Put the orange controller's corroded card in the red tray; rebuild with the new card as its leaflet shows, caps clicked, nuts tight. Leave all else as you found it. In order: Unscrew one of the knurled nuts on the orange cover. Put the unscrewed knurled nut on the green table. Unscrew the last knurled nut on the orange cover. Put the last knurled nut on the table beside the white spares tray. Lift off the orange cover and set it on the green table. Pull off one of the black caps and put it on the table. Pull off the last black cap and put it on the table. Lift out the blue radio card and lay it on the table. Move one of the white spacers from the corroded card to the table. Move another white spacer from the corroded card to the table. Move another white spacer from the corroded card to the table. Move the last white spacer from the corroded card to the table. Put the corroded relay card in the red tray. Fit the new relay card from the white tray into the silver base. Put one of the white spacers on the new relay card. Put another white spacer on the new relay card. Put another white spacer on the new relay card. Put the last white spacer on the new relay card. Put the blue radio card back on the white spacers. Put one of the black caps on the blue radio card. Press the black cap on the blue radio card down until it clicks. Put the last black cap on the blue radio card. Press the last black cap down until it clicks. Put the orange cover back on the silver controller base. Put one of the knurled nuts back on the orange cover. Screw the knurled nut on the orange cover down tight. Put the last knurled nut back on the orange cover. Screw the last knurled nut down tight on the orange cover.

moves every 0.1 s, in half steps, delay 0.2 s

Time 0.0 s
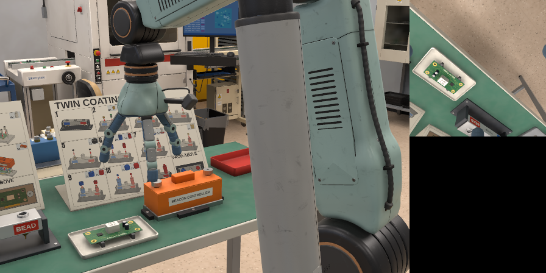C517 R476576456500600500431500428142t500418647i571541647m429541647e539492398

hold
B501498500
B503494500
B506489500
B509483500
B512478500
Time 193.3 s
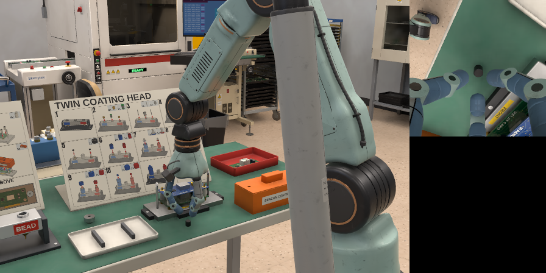C517 R495627505500600500447500585024t500480647i517510647m482510647e537500464

R500522500500500500500
R500510500
hold
R500500500
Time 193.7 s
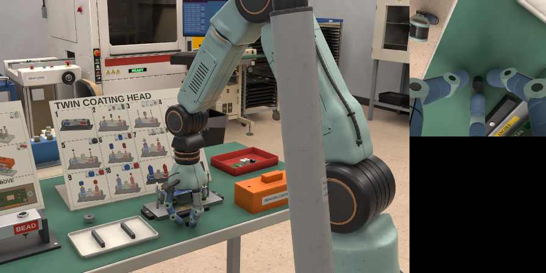C517 R494633505500600500447500585024t500480647i517510647m482510647e534502467

hold
Rt500506500i495497500m505497500
hold
Rt500506500i494497500m506497500
Rt500506499i494497499m506497499
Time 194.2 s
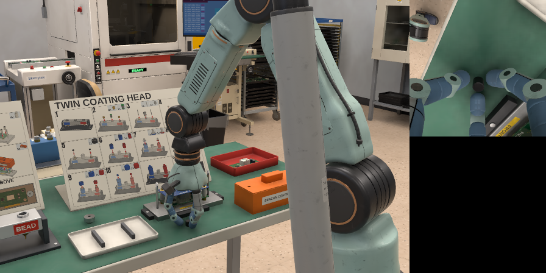C517 R494633505500600500447500585017t500484647i514508647m485508647e534502467

Rt500506499i494497499m506497499
Rt500501500i497498499m503499499
Rt500504498i493496496m507496496
Rt500506496i490494494m510494494
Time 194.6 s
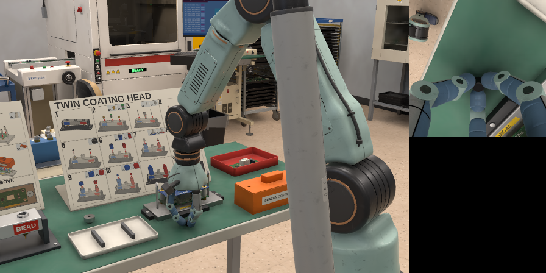C517 R494632505500600500447500585010t500488647i511507648m488507648e534502467

R500498500t500507496
R500488500i491495495m509495495
R500472508
R504446528
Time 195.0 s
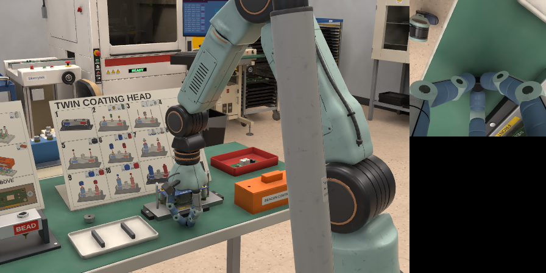C517 R494631505500600500447500585008t500488646i511506647m489506647e535501466

R506428552
R510434578
R510452596
R512468606
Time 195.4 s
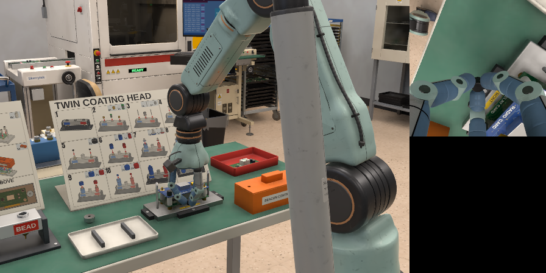C517 R496618515499600500446500584008t500488646i511506647m489506647e540499465

R512482604
R510502594
R508514574
R504512540
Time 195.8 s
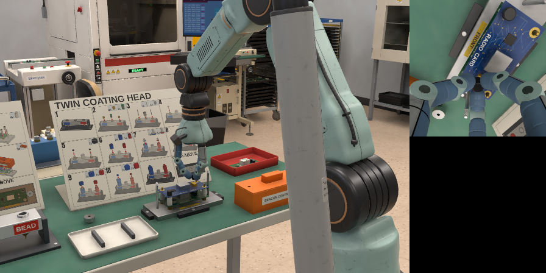C517 R498614538500600499446500584008t500488646i511506647m489506647e537505476

hold
hold
hold
hold
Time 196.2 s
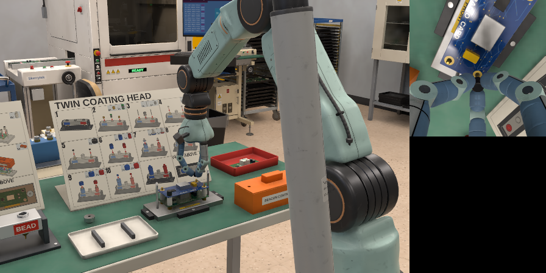C517 R499616543500600500446500584008t500488646i511506647m489506647e536507479

R500504500
R500508500500502500500
R500512500
R500514500
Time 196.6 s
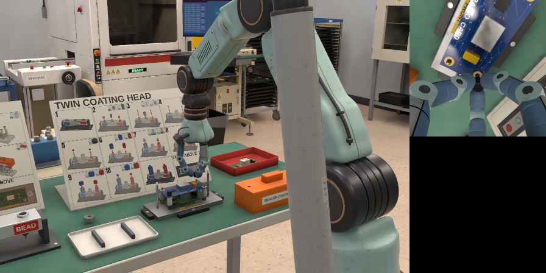C517 R499616543500600500447500585008t500488646i511506647m489506647e536507479

R498512500
R498506500
R500502500
R500502500
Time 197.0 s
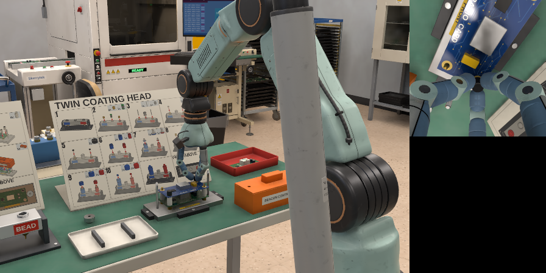C517 R498619543500600500447500585008t500488646i510506647m489506647e536508480

hold
hold
Rt500504498i493497496m507497496
Rt500501499i498499499m502499499
Rt500499500i501501500m499500500
